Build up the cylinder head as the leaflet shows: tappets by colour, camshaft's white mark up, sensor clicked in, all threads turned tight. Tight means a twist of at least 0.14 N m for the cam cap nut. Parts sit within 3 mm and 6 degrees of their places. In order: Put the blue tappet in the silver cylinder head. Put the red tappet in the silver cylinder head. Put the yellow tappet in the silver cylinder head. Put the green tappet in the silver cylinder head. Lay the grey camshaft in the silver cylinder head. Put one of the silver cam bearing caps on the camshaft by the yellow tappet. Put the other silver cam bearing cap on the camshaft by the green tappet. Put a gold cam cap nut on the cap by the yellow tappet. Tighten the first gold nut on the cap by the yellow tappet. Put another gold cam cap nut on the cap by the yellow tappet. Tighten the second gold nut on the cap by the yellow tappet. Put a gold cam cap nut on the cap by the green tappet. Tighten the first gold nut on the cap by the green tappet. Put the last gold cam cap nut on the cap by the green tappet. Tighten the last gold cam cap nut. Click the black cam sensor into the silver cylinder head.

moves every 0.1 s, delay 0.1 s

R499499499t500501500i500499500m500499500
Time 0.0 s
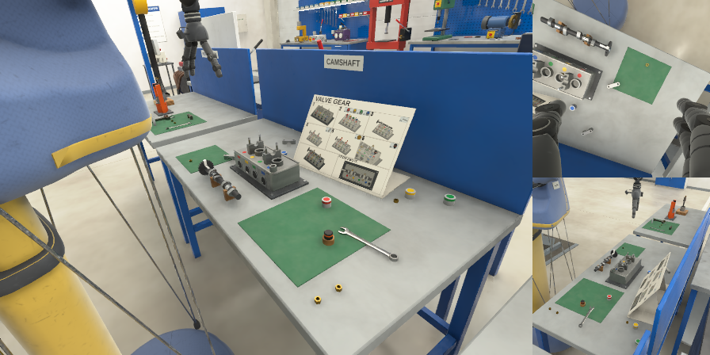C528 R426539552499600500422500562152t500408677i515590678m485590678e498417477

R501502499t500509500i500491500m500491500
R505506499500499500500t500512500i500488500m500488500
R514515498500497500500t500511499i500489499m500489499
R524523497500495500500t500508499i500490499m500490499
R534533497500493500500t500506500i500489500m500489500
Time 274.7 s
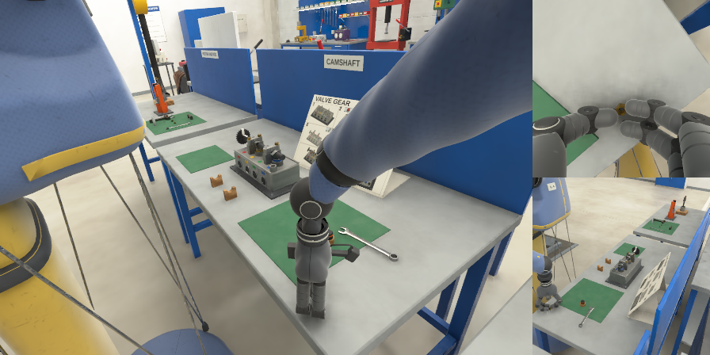C528 R507637355500600500475500403004t500485659i515514660m485508660e540483274

Rm500500499
hold
hold
Ri500496498
hold
hold
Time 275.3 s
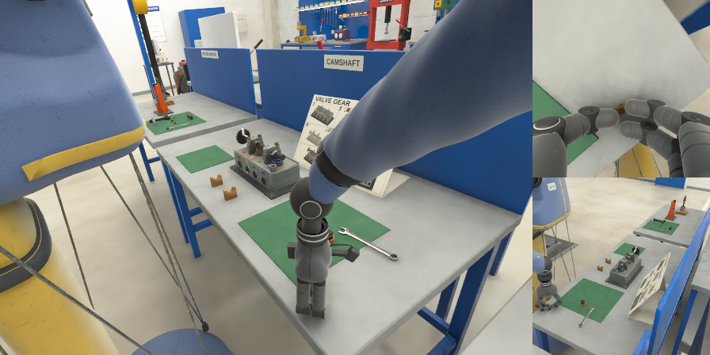C528 R507637355500600500475500403003t500485659i515514660m485509659e540483274

R498494501
R498487502
R498478507500497500500
R496472515500492500500
R492467532500486500500
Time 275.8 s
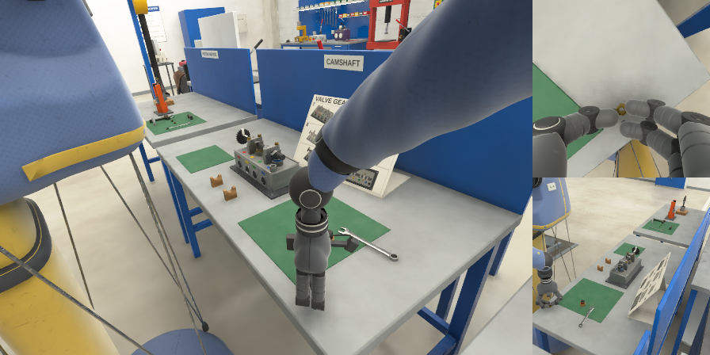C528 R506629358500600500480500402003t500485659i515514660m485509659e540481273

R490465548500481500500
R488467557499476500500
R487471560499474500500
R488474560499472500500
R488476558499471500500
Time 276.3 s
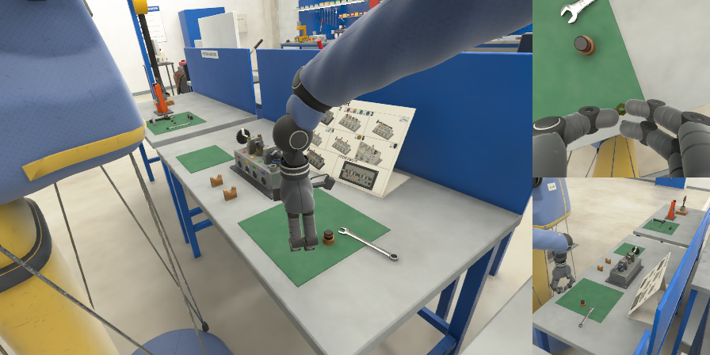C528 R501613386500600500523500403003t500485659i515514660m485509659e556484304

R487477558500469500500e525495574
R487478559500468500500e521491575
R488477562500466500500
R488477565500464500500
R489476566500463500500
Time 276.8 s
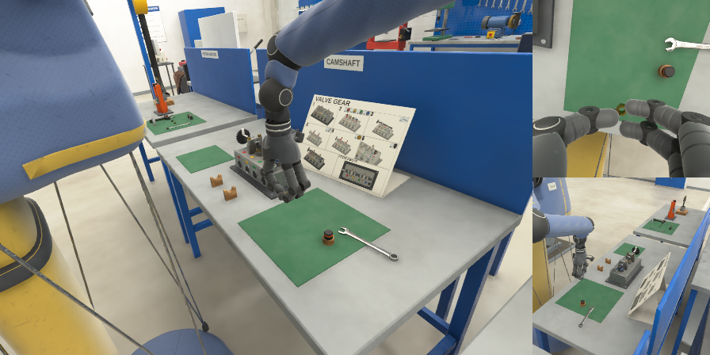C528 R494601418500600500575500433003t500485659i515514660m485509659e566480348

R489476567500463500500e501481573
R489476568500463500500
R489477569500464500500
R490479567501467500500
R491481568501469500500
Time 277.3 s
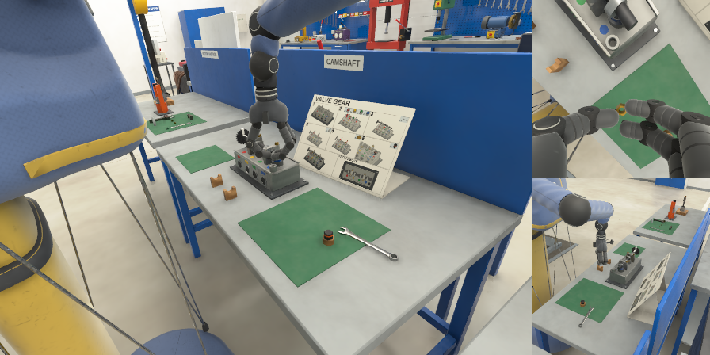C528 R489591451500600499599500488003t500485659i515514660m485509659e564472380

R491485568500471500500e484475560
R491493566500475500500e479462563
R492501558501481499500e480471552
R493510541501486499500e486495534
R496515524501491500500e493509517
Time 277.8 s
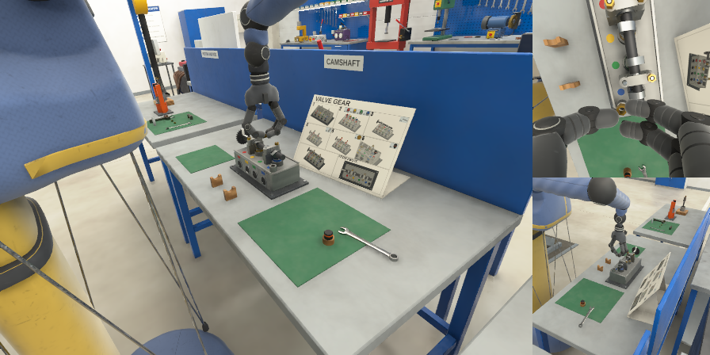C528 R484587484500600499594500533003t500485659i515514660m485509659e554458413

R498517509
R499513502501499500500
R499506499
hold
R498499500
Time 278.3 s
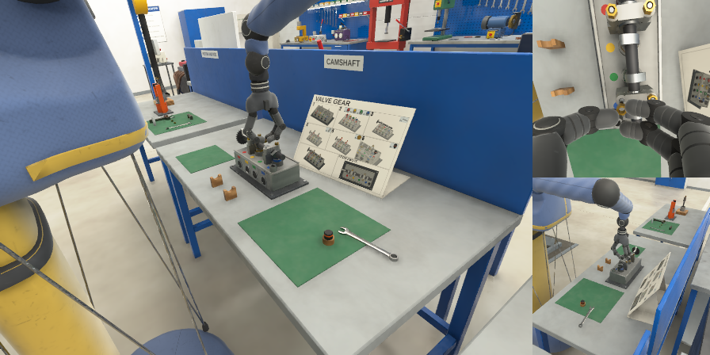C528 R484594488500600500592500539003t500485659i515514660m485509659e551462419

hold
R499500501500498500500
R499502501500493500500
R499504501500490500500
R499508500500491500500
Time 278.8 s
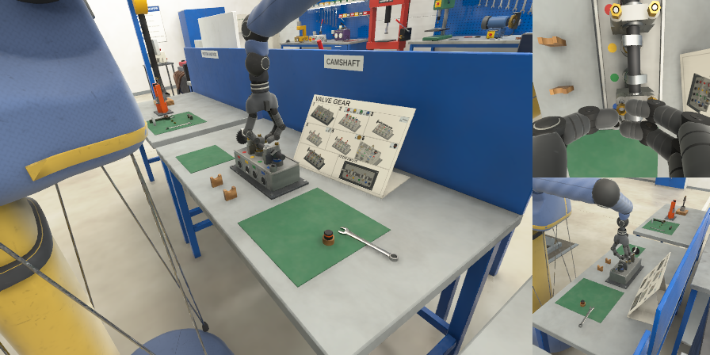C528 R484595488500600500590500544003t500485659i515514660m485509659e551462419

R499510500500495500500
R499509500
R498506500500507500500
R497502500501526500500
R496500500501542499500
